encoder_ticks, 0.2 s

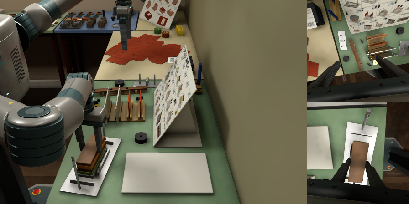R joints 96 36 -106 135 -95 78 17, 419 -134 78, 0 0 -100, -99 13 0, 53. L joints 121 62 -101 117 110 -98 55, 492 348 291, 0 0 -100, 0 -100 0, 128. Torso joints 724. Base. Camera 694 -874 758, -6 84 -54, 100 6 -1
3145,2456,846,3586,965,2934,2238,53,3420,2750,903,3374,3302,931,2673,128,724,0,0,2048

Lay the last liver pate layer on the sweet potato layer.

3141,2454,844,3584,961,2934,2238,63,3420,2750,903,3374,3302,931,2673,128,724,0,0,2048
